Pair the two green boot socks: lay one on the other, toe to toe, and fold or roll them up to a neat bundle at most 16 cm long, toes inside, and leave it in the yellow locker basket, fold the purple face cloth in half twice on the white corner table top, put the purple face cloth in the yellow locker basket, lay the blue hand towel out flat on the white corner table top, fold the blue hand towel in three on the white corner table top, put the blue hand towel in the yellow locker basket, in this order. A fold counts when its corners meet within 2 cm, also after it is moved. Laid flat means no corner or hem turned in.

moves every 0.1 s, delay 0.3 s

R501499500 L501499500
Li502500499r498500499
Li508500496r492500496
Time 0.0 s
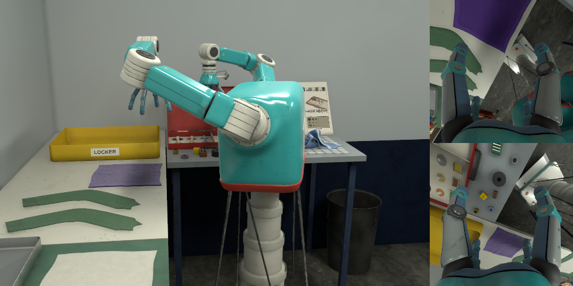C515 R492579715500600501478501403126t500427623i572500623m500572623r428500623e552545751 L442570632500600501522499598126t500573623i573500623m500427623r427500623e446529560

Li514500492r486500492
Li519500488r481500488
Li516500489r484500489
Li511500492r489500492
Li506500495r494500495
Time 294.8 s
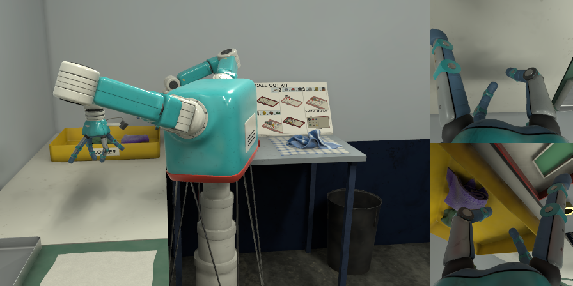C515 R430615756465594497511501401045t500471623i593500611m500529623r404500608e515539769 L405601585500600501576500435025t500519623i595500610m500481623r404500609e415533514

R468497490518499488500t500499500i503500497m500502501r500500499
R463498488523498486500t500499500
R463501489525498486500i506500495
R470510495526497492500r497500497
R479519502526495499500i503500497
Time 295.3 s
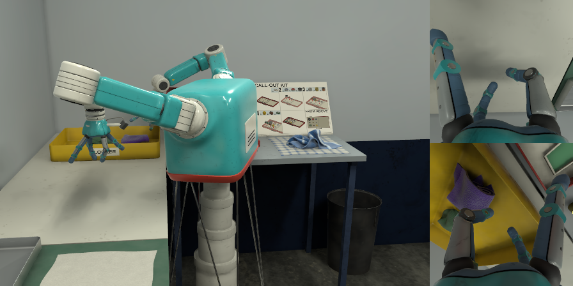C515 R421614753477596514514517403037t500474622i592500612m500525622r405500610e496534767 L405601585500600501576500435025t500519623i595500610m500481623r404500609e415533514

R487525508525494504500i502500498
R491527511522494505500e471523490
R494523511513496504500i503500497e486525500
R496518512e496521505
R497513512e499513504
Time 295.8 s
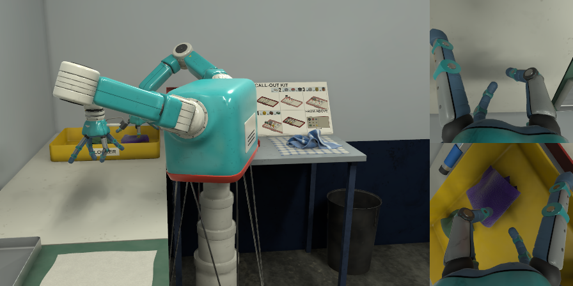C515 R406621753484581557522559422042t500472623i594500610m500528623r407500611e463534754 L405601585500600501576500435025t500519623i595500610m500481623r404500609e415533514

R498510510e499508502
R498508508e499505501
R499505505
R500501502
R501499500
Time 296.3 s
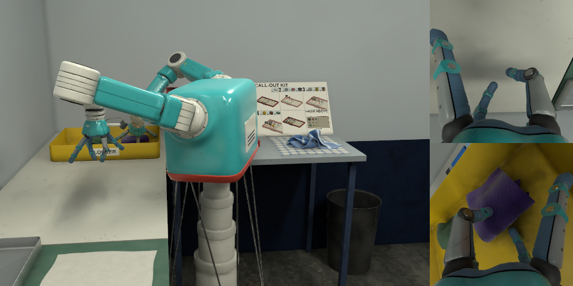C515 R403631760480573565522568431043t500472623i594500610m500528623r407500611e459543755 L405601585500600501576501435025t500519623i595500610m500481623r404500609e415533514

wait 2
Rt500502499i502500498m500496499r497500498
R500499501500501500500t500510497i500500499m500486495r499500499
Rt500504500i502500498m500496500r497500498
Rt500502501m500499501
Rt500505499i503500497m500493498r500500499
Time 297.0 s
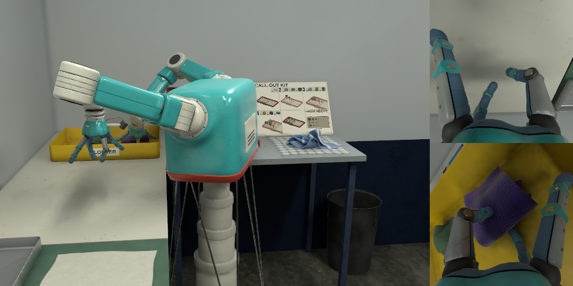C515 R403632761480573565523568431042t500472623i594500610m500527623r406500611e459544755 L405601585500600501576500435025t500519623i595500610m500481623r404500609e415533514

Rt500518491i501500500m500475486r503500502
Rt500523487i497500502m500468480r505500504
Rt500517490i495500504m500476485r505500504
Rt500511495i495500504m500486493r504500503
Rt500513493i494500504m500484490
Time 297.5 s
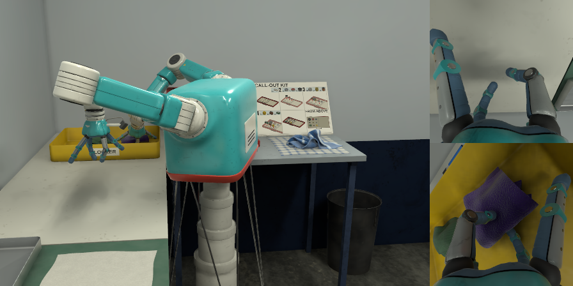C515 R403632761480573565522568430018t500483620i593500612m500514619r407500611e458544755 L405601585500600501576500435025t500519623i595500610m500481623r404500609e415533514

Rt500519488i496500503m500478483r502500501
R501498501t500521486i497500502m500475480
Rt500522486i497500502m500474480
Rt500520487i498500501m500476482r498500499
R500499500t500522485i498500501m500474479
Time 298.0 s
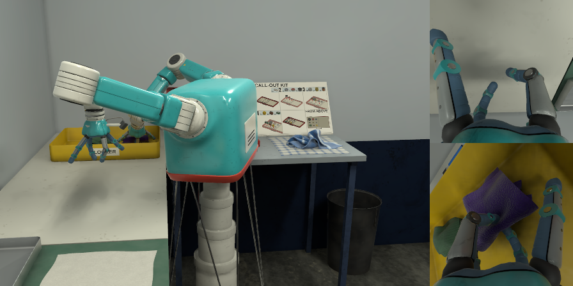C515 R403632761480573565522568430005t500488619i586500617m500506616r415500618e458544755 L405601585500600501576500435025t500519623i595500610m500481623r404500609e415533514

Rt500524483i498500501m500472476
Rt500524482i497500501m500471475
Ri497500502m500470474
R501499501t500524481i497500502m500470473
Ri496500502
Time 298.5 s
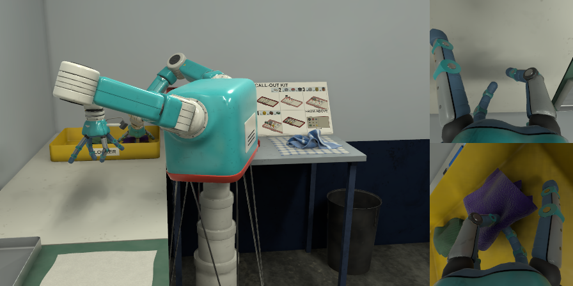C515 R403632762480573565522568430004t500489621i583500619m500507618r416500618e458544755 L405601585500600501576500435025t500519623i595500610m500481623r404500609e415533514

Ri499500500
hold
Ri499500500
Ri498500501
Ri497500501
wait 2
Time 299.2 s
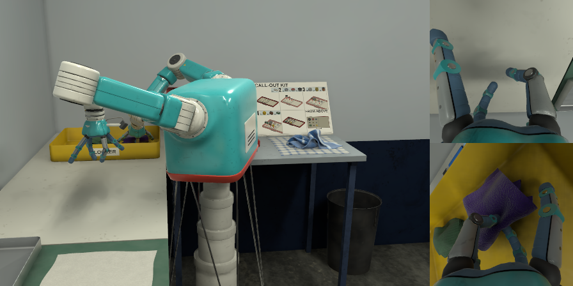C515 R403632762480573565522568430004t500489621i577500621m500507619r415500618e459544755 L405601585500600501576500435025t500519623i595500610m500481623r404500609e415533514

R500496501499500500500
R500492501497501500500
R500486501494502499500
R500482502491502498500
R500480502489502497500
R500479502489502497500m500470472
R500479502490503498500
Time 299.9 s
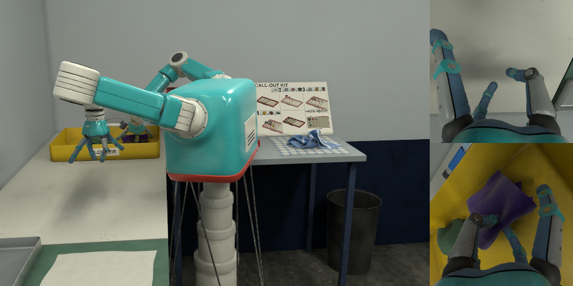C515 R402629762482577561522563426004t500489621i576500622m500507619r415500618e461542756 L405601585500600501576500435025t500519623i595500610m500481623r404500609e415533514

R500481503490503498500
R500485502492502498500
R500490501495501499500
R501495500
hold
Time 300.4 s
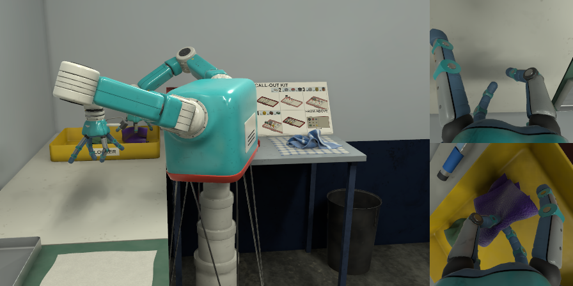C515 R403619764489588545521547414004t500489620i576500622m500507619r415500618e468538759 L405601585500600501576500435025t500519623i595500610m500481623r404500609e415533514

R501498500
hold
R501498500
R501495501498501499500
R501491503496501499500
R500484506494502499500
R499478507491503498500
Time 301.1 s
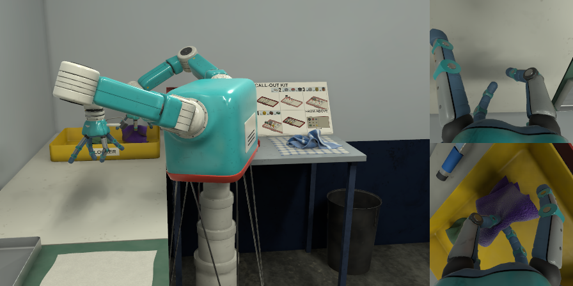C515 R403618764489590543521544413004t500489620i576500622m500507619r415500618e470537760 L405601585500600501576500435025t500519623i595500610m500481623r404500609e415533514

R499475509489503497500e506493500
R499474511489503497500
R499475512488504498500
R499476514486504498500m500469471
R499478516486504498500
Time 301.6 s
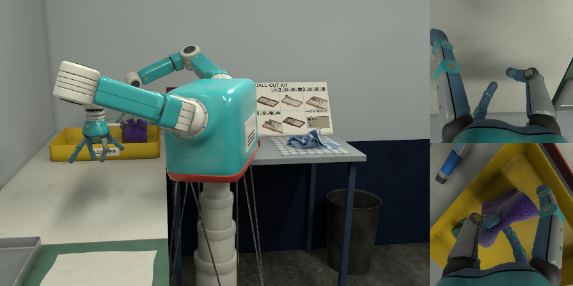C515 R402609767494595530518531407004t500490620i576500622m500507619r415500618e473535761 L405601585500600501576500435025t500519623i595500610m500481623r404500609e415533514

R499479515487503498500
R499484510490502499500
R500490506494502500500m500468470
R500494503497501500500
hold
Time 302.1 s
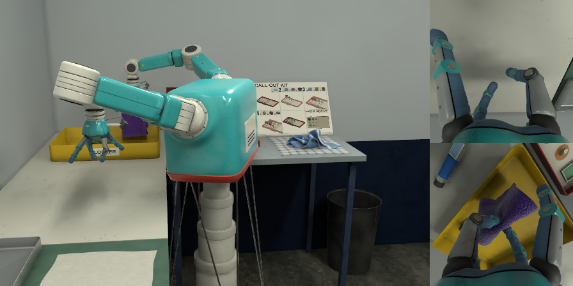C515 R402598774500600506513506401004t500490620i576500622m500508620r415500618e473535761 L405601585500600501576500435025t500519623i595500610m500481623r404500608e415533514

hold
hold
hold
hold
hold
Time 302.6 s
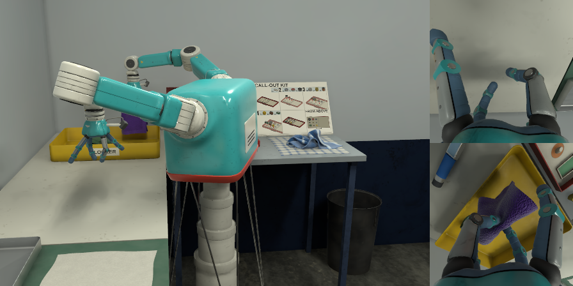C515 R401595775500600500512500401004t500490620i576500622m500508620r415500618e472536761 L405601585500600501576500435025t500519623i595500610m500481623r404500609e415533514

hold
hold
hold
hold
hold
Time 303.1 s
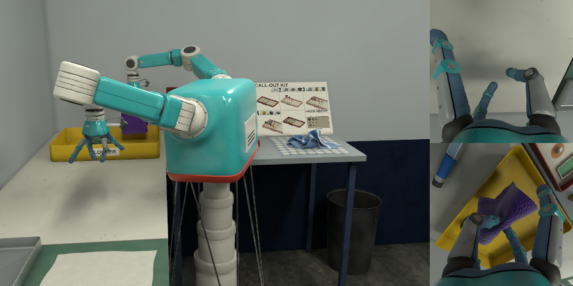C515 R401595775500600500512500401004t500490620i576500622m500508620r415500618e472536761 L405601585500600501576500435025t500519623i595500610m500481623r404500609e415533514

hold
hold
hold
hold
hold
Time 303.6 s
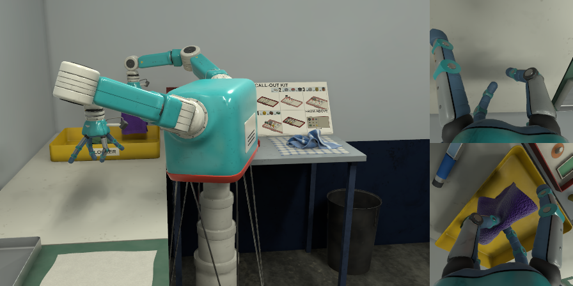C515 R401595775500600500512500401004t500490620i576500622m500508620r415500618e472536761 L405601585500600501576500435025t500519623i595500610m500481623r404500609e415533514

hold
hold
R501503500502500500500
R501509501505500500500
R501516502509501501500
R501521501512501502500
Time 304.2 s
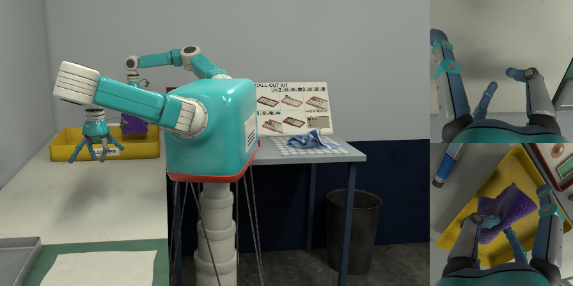C515 R401595775500600500512500401004t500490620i576500622m500508620r415500618e472536761 L405601585500600501576500435025t500519623i595500610m500481623r404500609e415533514

R502523498512500502500
R502521495509500501500
R502518490506500501500
R503515486504500500500
R503514483503500500500
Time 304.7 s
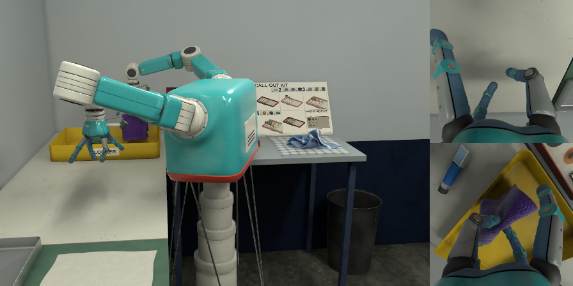C515 R402605776498599517511517402004t500490620i576500622m500508620r415500618e473537761 L405601585500600501576500435025t500519623i595500610m500481623r404500609e415533514

R503515482
R503516481
R503516481e493501497
R503517482498500500500
R503517483496500500500
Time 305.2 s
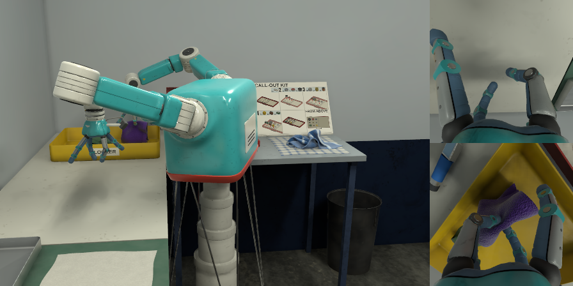C515 R402614769498597525511525404004t500490620i576500622m500507620r415500618e471538761 L405601585500600501576500435025t500519623i595500610m500481623r404500609e415533514

R503517485496501499500
R502516486496501500500
R502514488496500500500
R502512490496500500500
R501508494497500500500
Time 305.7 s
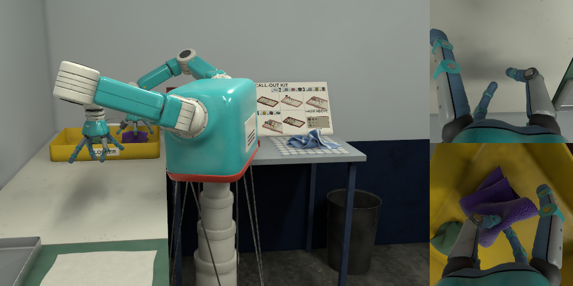C515 R404624759498598521511521403004t500490620i576500622m500508620r415500618e468540760 L405601585500600501576500435025t500519623i595500610m500481623r404500609e415533514

R501505496
R501501498
R501499499
hold
hold
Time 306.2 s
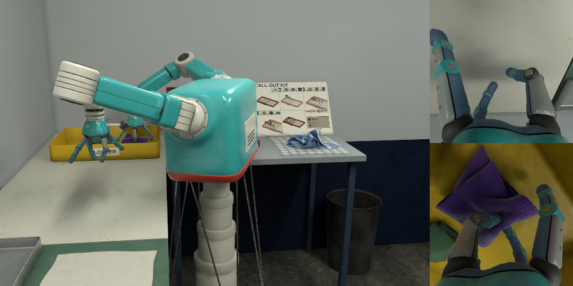C515 R404631755498599515511515402004t500490620i576500622m500508620r415500618e467543760 L405601585500600501576500435025t500519623i595500610m500481623r404500609e415533514

hold
Rt500522483m500469472
Rt500521485m500471475
Rt500520486m500472476
Rt500515491i505500498m500478484r497500498
Rt500502499i514500492m500496497r493500495
R501498498t500493503i516500491m500509503
R501498497t500491503i514500491m500512503r491500492
R501498496t500489502i510500492m500514503
R501498496t500494501m500509502
R501498496t500495500m500507500
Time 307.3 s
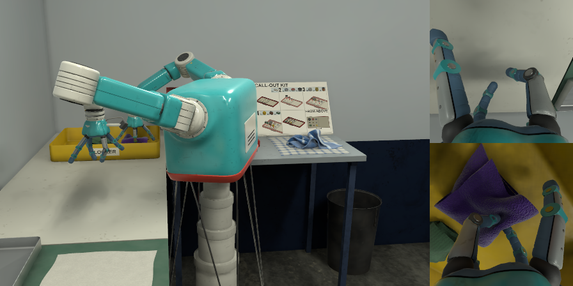C515 R404631754498599515511515402009t500487621i586500616m500510621r411500614e467543760 L405601585500600501576500435025t500519623i595500610m500481623r404500609e415533514

R501498496i502500498m500503500
R501499496t500495500i502500498m500504500
R501499496t500497500i502500498m500503500
R501498496t500495500m500506500
R501498496i502500498
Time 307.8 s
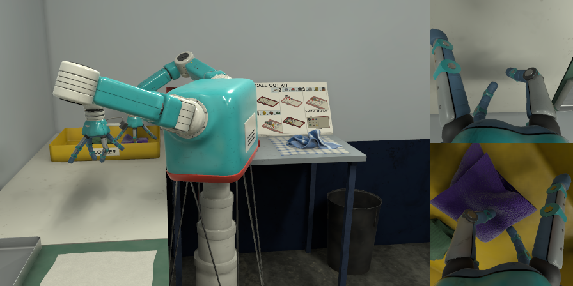C515 R404631752498599515511515402033t500477623i593500612m500523623r408500612e466543760 L405601585500600501576500435025t500519623i595500610m500481623r404500609e415533514

Ri502500498
Ri502500498
hold
hold
R501494500499500500500t500506500i506500495m500494500
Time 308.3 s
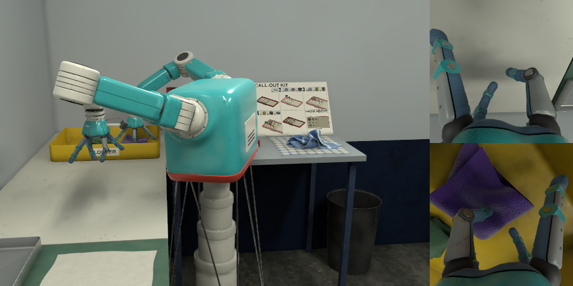C515 R404631751498599515511516402045t500471623i591500613m500529623r408500612e466543760 L405601585500600501576500435025t500519623i595500610m500481623r404500609e415533514

R501487501498500500500
R501478503497500500500t500506500i506500495
R502472505496500499500t500502499m500497499
R505469511494500499500t500508497i501500499m500489496r497500497
R510469517493500500500t500501500i501500499m500497500r496500496
R518475524492500504500t500506498i499500500m500492497r497500497
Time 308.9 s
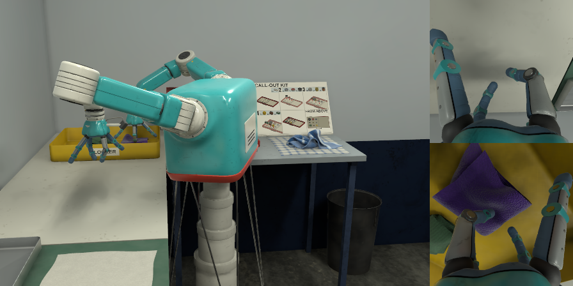C515 R405626751499599513511513401035t500476623i594500610m500525623r408500612e468541761 L405601585500600501576500435025t500519623i595500610m500481623r404500609e415533514

R524483529493500508500t500510495i497500503m500485493r499500499
R528492531496500512500t500498501i501500499m500503501r494500495
R528498530498500514500
R523500524498500512500m500510505r494500495
R515500516499500508500m500505502r498500498
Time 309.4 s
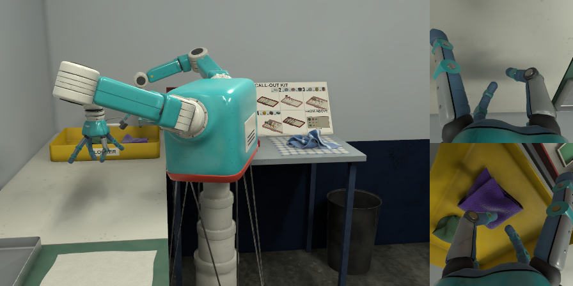C515 R412613761494600500511501401018t500484621i595500610m500515620r408500613e484538766 L405601585500600501576500435025t500519623i595500610m500481623r404500609e415533514

R507500507500500504500
hold
R501499500
hold
R500499500t500501500m500499500
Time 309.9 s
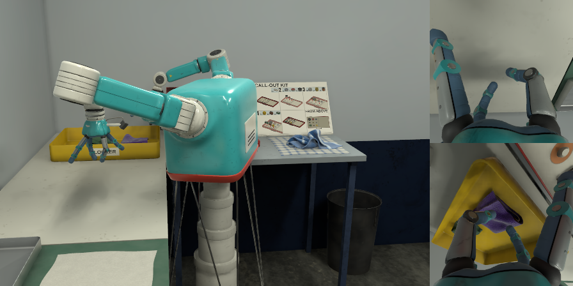C515 R421613772476597497511500401029t500479623i596500608m500521623r404500609e503540770 L405601585500600501576500435025t500519623i595500610m500481623r404500608e415533514

R495499500500500498500
R488500501500500496500e479498498
R478501501499499492500e461498495
R471501501499499488500
R469504501499500486500
R471509502498500486500
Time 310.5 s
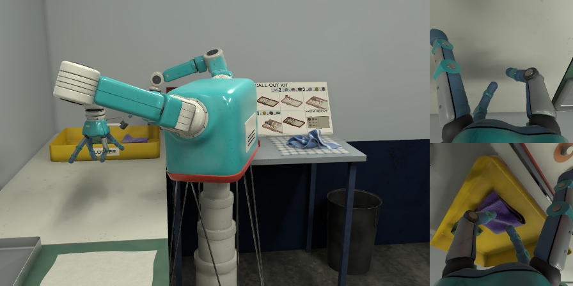C515 R417613773480598497511499401028t500479623i596500608m500521623r404500609e499540770 L405601585500600501576500435025t500519623i595500610m500481623r404500609e415533514

R481517502497499492500
R491524503497500497500
R498526503497500500500
R500524502498500501500
R501520501
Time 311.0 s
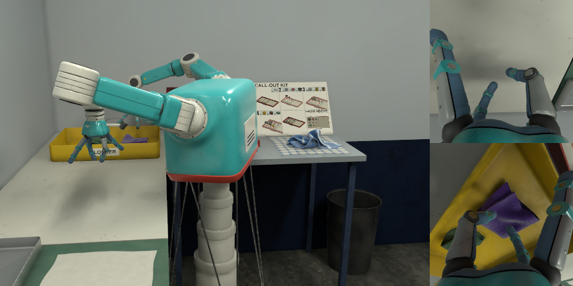C515 R404621773501600492512492401028t500479623i596500608m500521623r404500608e471546763 L405601585500600501576500435025t500519623i595500610m500481623r404500608e415533514

R501516500
R501511500500500500500
R501507500
hold
hold
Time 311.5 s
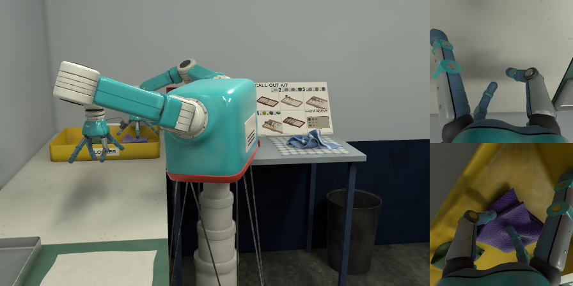C515 R404631774501600490512490401028t500479623i596500608m500521623r404500608e469551764 L405601585500600501576500435025t500519623i595500610m500481623r404500609e415533514

hold
R501500500
R501503499
R501504498500501500500
hold
R501501499
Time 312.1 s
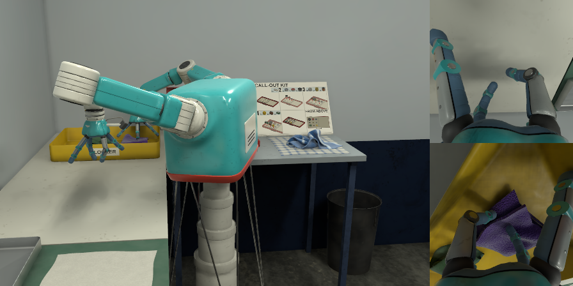C515 R404633774501600490512490401028t500479623i596500608m500521623r404500608e469552764 L405601585500600501576500435025t500519623i595500610m500481623r404500609e415533514

hold
Rm500502501
hold
R501500500
hold
Rt500504499m500496499
R500500501t500511495i496500503m500486494r504500503
R500500503t500520489i495500504m500474484r505500504
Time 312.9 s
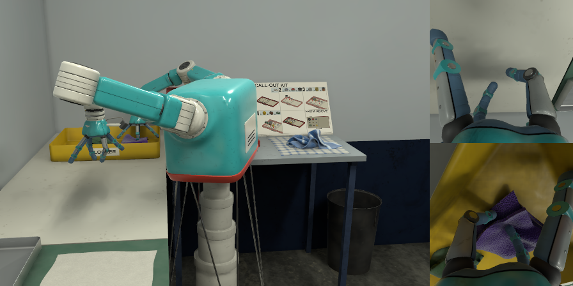C515 R404635773501599490511490401026t500479623i596500608m500519623r404500608e469553764 L405601585500600501576500435025t500519623i595500610m500481623r404500608e415533514

Rt500526482i495500504m500465472r505500504
R500500502t500521485i495500504m500471476r505500504
R500499502i495500504r505500504
R501500502i495500504r506500504
Rt500519486i494500504m500473477r506500504
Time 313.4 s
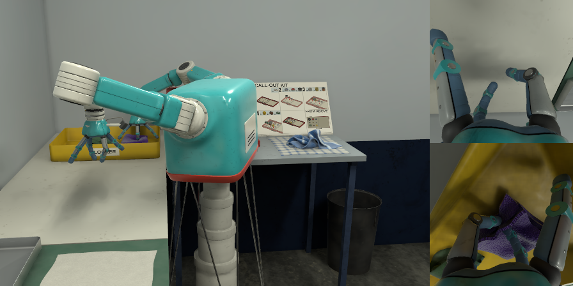C515 R404635774501599490511490401002t500492618i592500612m500507617r408500612e468554763 L405601585500600501576500435025t500519623i595500610m500481623r404500609e415533514

Rt500519487i494500504m500473478r506500504
Rt500518488i494500503m500475481r506500503
Rt500516490i494500503m500477484r506500503
Rt500514491i494500503m500480486r506500503
Rt500511493i494500503m500483489r505500503
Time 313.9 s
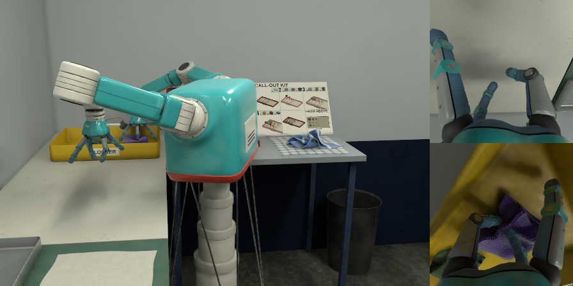C515 R404635775501600490511490401002t500492619i584500617m500507618r416500618e468554763 L405601585500600501576500435025t500519623i595500610m500481623r404500609e415533514

Rt500509495m500487492r504500502
Rt500507497m500490495
Rt500506497m500491495
R500499500501500500500t500504498m500493497
R500498500502500500500t500503499m500496498
R501495499503500500500t500501500m500498500
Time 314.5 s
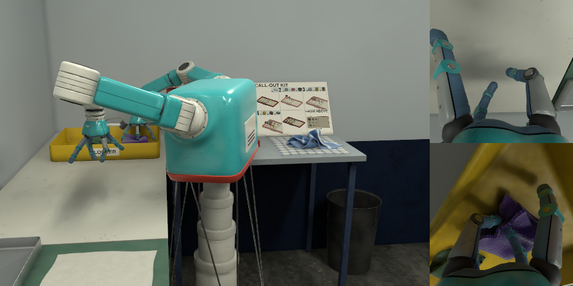C515 R404635775501600490511490401003t500491620i576500622m500508619r424500622e468554763 L405601585500600501576500435025t500519623i595500610m500481623r404500609e415533514

R501492500505500500500i501500499m500499500r499500499
R500491500506499501500t500501500i504500498m500500501r496500498
R500492499505499501500t500500501i507500497m500501501r493500497
R501494500504500500500i509500496m500502501r491500496
R501497500i508500495m500501501r491500495
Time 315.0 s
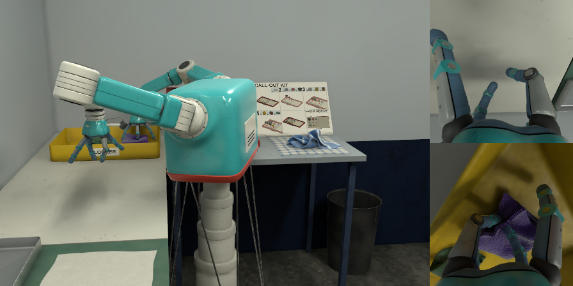C515 R404634775501600495511495401005t500489622i576500622m500508620r425500622e469552763 L405601585500600501576500435025t500519623i595500610m500481623r404500609e415533514

Ri507500495r493500495
Ri506500496m500501501r494500496
Ri506500496r495500496
Rt500499500r496500497
R500498500501500500500t500495500i503500497m500505501r496500497
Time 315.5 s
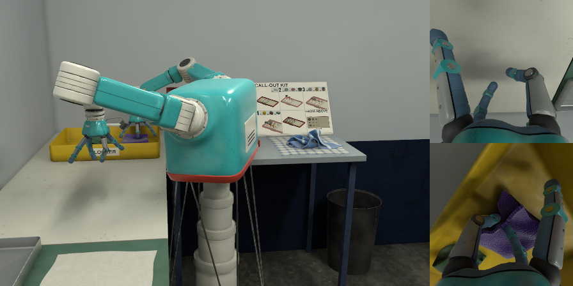C515 R404632775500600501511501401008t500489623i586500616m500510622r414500616e469550763 L405601585500600501576500435025t500519623i595500610m500481623r404500608e415533514

R500498501502500500500t500490500i505500496m500510501r495500496
R500498501503500501500t500489500i505500496m500512500r495500496
R501498501504500501500m500509500
R501498502505500501500
R501498502505500501500
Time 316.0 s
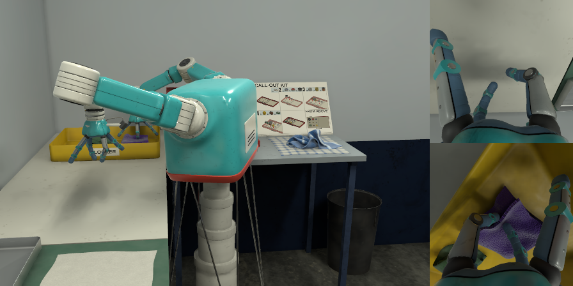C515 R403631776500600503512503401020t500483623i594500610m500516623r406500611e469549763 L405601585500600501576500435025t500519623i595500610m500481623r404500609e415533514

R500498502505500501500
R500498502505500501500
R500498501505500500500
R501498502505500500500
R500498502505500501500
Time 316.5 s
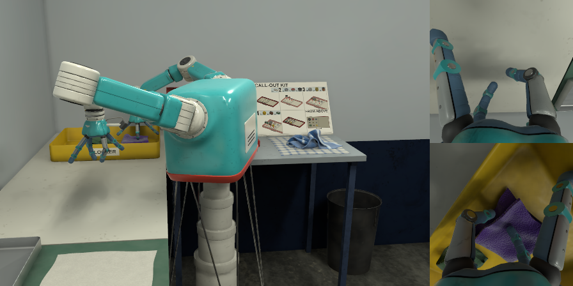C515 R403631777499599511511511401033t500477623i596500609m500523623r403500608e469548763 L405601585500600501576500435025t500519623i595500610m500481623r404500609e415533514

R500498502505500501500
R500497503506500501500
R500496503505500501500
R500494503503500500500
R501491503
